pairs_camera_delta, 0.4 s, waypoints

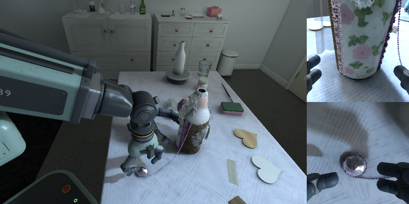R -32 205 541, -2 79 61, 81 -35 48, 47, tips 0 -33 129, 12 32 130, -12 32 130. L 77 107 646, 82 57 -10, -46 52 -72, 105, tips 0 61 146, 12 -61 147, -12 -61 147. Camera 1274, 4 -80 -60

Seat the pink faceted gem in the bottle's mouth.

R: position x=-5 y=+18 z=+12 grip=+1 thumb thumb_x=+0 thumb_y=+0 thumb_z=+0 index index_x=+0 index_y=+0 index_z=+0 middle middle_x=+0 middle_y=+0 middle_z=+0 | L: position x=+45 y=+24 z=-12 rotation rx=+0.8 ry=-0.9 rz=+1.9 grip=+2 thumb thumb_x=+0 thumb_y=+1 thumb_z=+0 index index_x=+0 index_y=+0 index_z=-1 middle middle_x=+0 middle_y=+0 middle_z=-1
